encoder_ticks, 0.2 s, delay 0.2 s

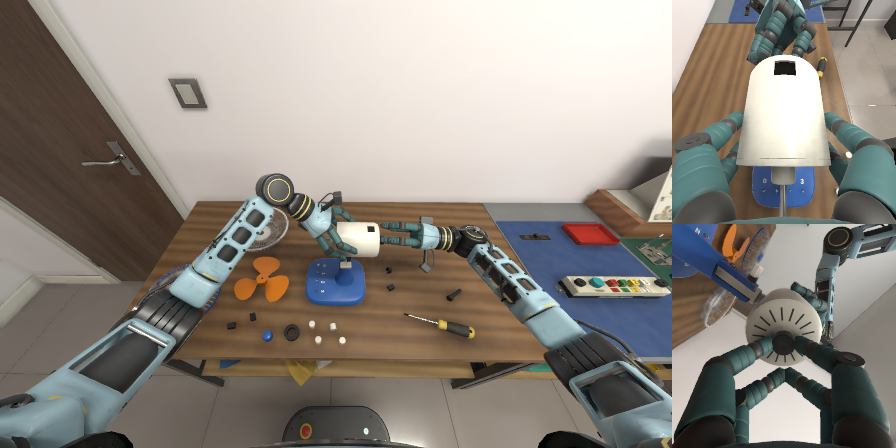R joints 27 38 -33 74 -39 72 45, 512 -125 240, 9 99 5, -61 1 79, 16, tips 19 -16 129, 19 16 130, -19 5 126, -19 -4 125. L joints 42 15 -36 89 72 -84 43, 500 -29 233, -1 -71 -70, -100 2 -1, 77, tips 19 46 130, 19 -47 131, -19 -48 131, -19 48 131. Torso joints 781. Base. Head 0 47. Camera 132 -1 681, 68 0 -73, 0 -100 0
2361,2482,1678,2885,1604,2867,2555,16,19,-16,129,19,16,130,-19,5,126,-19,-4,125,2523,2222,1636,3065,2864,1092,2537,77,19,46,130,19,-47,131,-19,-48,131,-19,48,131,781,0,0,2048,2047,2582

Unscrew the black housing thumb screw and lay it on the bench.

2328,2418,1785,2873,1518,2972,1893,1,19,17,108,19,-30,90,-19,-29,95,-19,29,95,2526,2220,1633,3058,2863,1091,2536,62,19,14,126,21,0,120,-17,-1,121,-17,3,122,781,0,0,2048,2047,2582
